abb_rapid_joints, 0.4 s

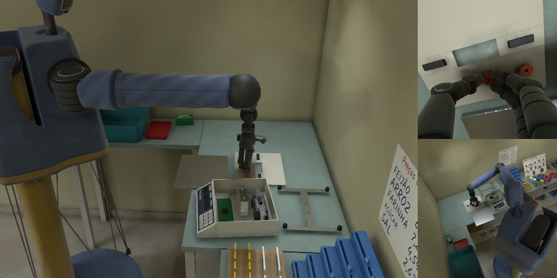R joints 94 38 -116 97 -66 0 -72, 777 -241 31, 1 0 -100, -76 -65 -1, 14, tips 0 -19 176, 15 17 178, -15 17 178. Torso joints 742. Base. Camera -79 -1553 1048, 39 78 -49, 89 -45 -1
MoveAbsJ [94.3,37.6,-116.4,97.4,-65.8,-0.5,-71.7], vmax, fine, tool0;
g_MoveTo 13.9;
Set_thumb [0.0,-19.3,176.1];
Set_index [15.2,17.4,177.5];
Set_middle [-15.2,16.8,177.7];
Set_torso [742.5];
Set_base [0.0,0.0,0.0];

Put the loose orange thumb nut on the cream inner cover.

g_MoveTo 22.1;
Set_thumb [0.0,-22.3,176.1];
Set_index [15.2,21.8,177.8];
Set_middle [-15.2,21.1,177.8];
